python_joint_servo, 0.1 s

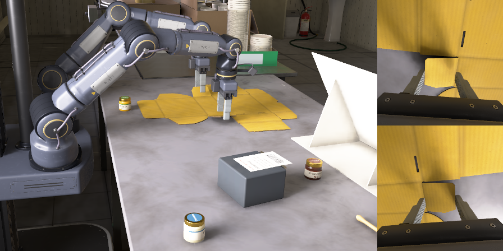R joints -11 50 4 53 -19 81 18, 610 -121 29, 0 7 -100, -1 -100 -7, 62. L joints -7 47 -2 55 -15 80 9, 611 186 29, 0 -6 -100, 0 -100 6, 62. Torso joints 327. Base. Camera 135 -1556 532, 23 91 -35, 97 -23 2
right.servo_j([-0.193, 0.868, 0.065, 0.932, -0.327, 1.421, 0.308])
right.gripper.move(0.062)
left.servo_j([-0.131, 0.814, -0.032, 0.957, -0.269, 1.405, 0.155])
left.gripper.move(0.062)
torso.move(0.327)
base.move(0.000, 0.000, 0.000)

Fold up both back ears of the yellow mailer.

right.servo_j([-0.222, 0.871, 0.079, 0.868, -0.304, 1.478, 0.323])
right.gripper.move(0.036)
left.servo_j([-0.159, 0.818, -0.017, 0.889, -0.244, 1.476, 0.173])
left.gripper.move(0.036)
